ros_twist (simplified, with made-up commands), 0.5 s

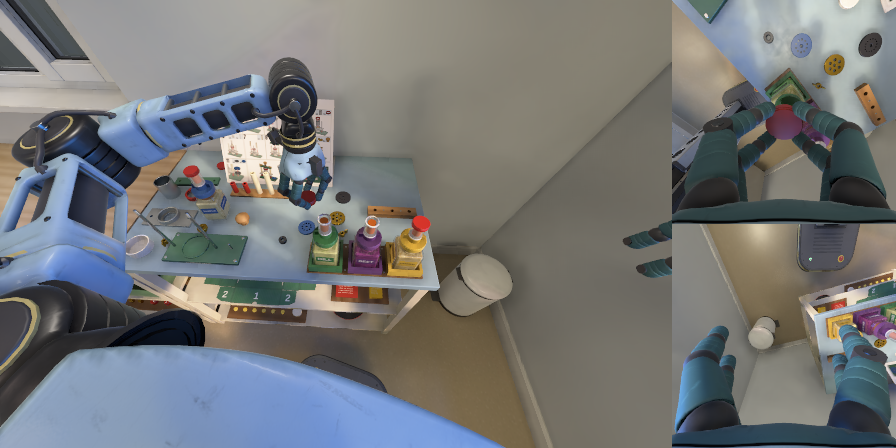R 343 -335 413, 0 0 -100, 0 100 0, 112, tips 19 -66 131, 19 66 131, -19 66 131, -19 -66 131. L 430 191 262, 0 1 -100, 90 -43 -1, 16, tips 20 16 129, 19 -16 130, -19 -16 130, -19 17 130. Base. Head 18 54. Camera 123 22 632, 56 18 -81, 31 -95 0

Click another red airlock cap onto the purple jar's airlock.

right_twist: {linear: {x: 0.000, y: -0.001, z: 0.000}, angular: {x: 0.00, y: 0.00, z: 0.00}}
right_gripper: {position: 0.112}
right_thumb: {thumb_x: 0.000, thumb_y: 0.000, thumb_z: 0.000}
right_index: {index_x: 0.000, index_y: 0.000, index_z: 0.000}
right_middle: {middle_x: 0.000, middle_y: 0.000, middle_z: 0.000}
right_ring: {ring_x: 0.000, ring_y: 0.000, ring_z: 0.000}
left_twist: {linear: {x: 0.079, y: -0.133, z: -0.037}, angular: {x: 0.00, y: 0.00, z: 0.00}}
left_gripper: {position: 0.002}
left_thumb: {thumb_x: 0.000, thumb_y: 0.000, thumb_z: 0.000}
left_index: {index_x: 0.000, index_y: 0.000, index_z: 0.000}
left_middle: {middle_x: 0.000, middle_y: 0.000, middle_z: 0.000}
left_ring: {ring_x: 0.000, ring_y: 0.000, ring_z: 0.000}
cmd_vel: {linear: {x: 0.000, y: 0.000}, angular: {z: 0.000}}
head: {pan: 0.00, tilt: 0.00}
